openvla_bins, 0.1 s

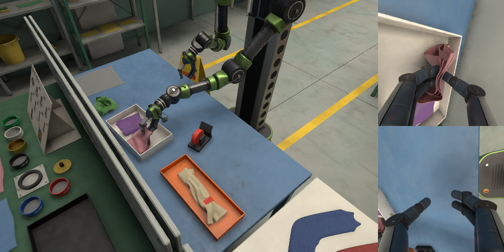R -20 -308 1466, -20 78 60, 83 -19 52, 39, tips 0 -29 145, 12 28 146, -12 28 146. L -220 32 1181, -45 86 23, -56 -7 -83, 0, tips 0 9 144, 12 -9 146, -12 -8 145. Base. Camera 944, -3 -69 -72

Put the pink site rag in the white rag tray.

128 128 128 128 128 128 79 128 128 128 128 128 128 128 128 128 132 127 133 132 131 126 1 128 128 128 128 128 128 128 128 128 128 128 128
